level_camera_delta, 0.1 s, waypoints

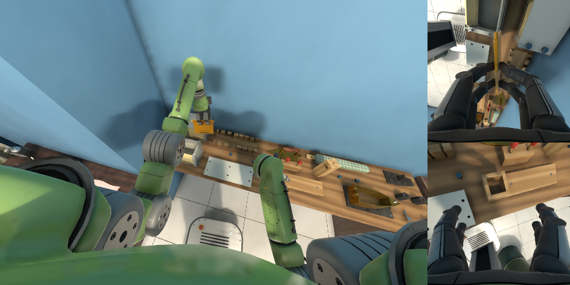R 267 667 233, 36 91 19, 84 -24 -49, 126, tips 18 -74 147, 18 74 147, -18 74 147, -18 -74 147. L -46 542 485, 12 99 -9, 9 8 99, 0, tips 19 5 146, 18 -11 148, -18 -11 148, -18 6 145. Base. Camera 1649, -1 84 55, 100 1 0

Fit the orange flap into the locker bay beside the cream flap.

R495498499500499500500i500500500m500500500 L495499499500499499499t500494497i500510496m500510496r500492497 B480548541
